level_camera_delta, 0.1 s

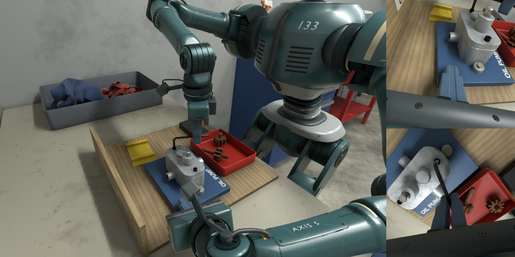R 13 319 486, 1 100 4, -4 -4 100, 5. L -17 390 328, -33 44 83, 93 2 36, 0. Base. Camera 432, 0 51 86, 100 -1 0

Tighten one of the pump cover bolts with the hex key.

R497501482498522500495 L503519499497500497501 B500500500
